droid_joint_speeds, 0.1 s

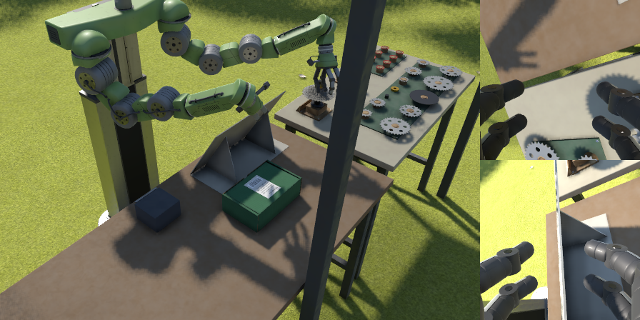R joints -16 44 58 16 116 -149 117, 543 135 1093, -31 69 -65, 88 -5 -48, 46, tips 19 -31 146, 18 31 147, -18 31 147, -18 -31 146. L joints 36 59 38 20 74 -135 -1, 649 495 1041, 34 -22 -91, -84 36 -40, 66, tips 19 41 147, 18 -41 147, -18 -40 146, -18 41 147. Torso joints 614. Base. Camera 1400 -1017 2002, -48 61 -63, 78 63 1

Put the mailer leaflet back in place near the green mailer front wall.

[0.20, -0.20, 0.21, 0.18, 0.03, 0.38, 0.03, 0.59, 0.000, -0.031, 0.000, 0.000, 0.031, 0.000, 0.000, 0.026, 0.000, 0.000, -0.028, 0.000, 0.00, 0.00, 0.00, 0.00, 0.00, 0.00, 0.00, 0.47, 0.000, 0.000, 0.000, 0.000, 0.000, 0.000, 0.000, 0.000, 0.000, 0.000, 0.000, 0.000, 0.000, 0.000, 0.000, 0.00]
